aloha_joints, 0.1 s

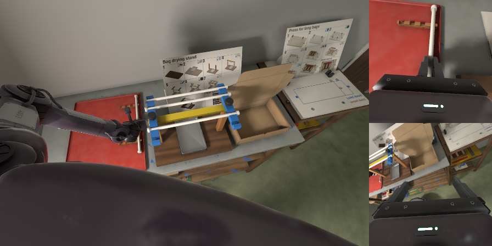R joints 70 132 -88 110 -33 44 -105, 320 -525 404, 65 42 -64, 33 -91 -26, 110. L joints 51 53 -119 80 10 -46 -55, 481 400 22, 62 34 -71, 47 -88 -1, 11. Torso joints 912. Base. Head 17 60. Camera 117 19 806, 47 15 -87, 30 -96 0
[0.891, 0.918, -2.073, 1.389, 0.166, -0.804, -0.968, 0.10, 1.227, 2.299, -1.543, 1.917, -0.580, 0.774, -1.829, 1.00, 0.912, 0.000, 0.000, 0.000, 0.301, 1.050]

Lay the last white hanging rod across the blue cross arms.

[0.904, 0.940, -2.072, 1.423, 0.162, -0.813, -0.978, 0.00, 1.227, 2.300, -1.544, 1.917, -0.580, 0.774, -1.829, 1.00, 0.912, 0.000, 0.000, 0.000, 0.300, 1.050]
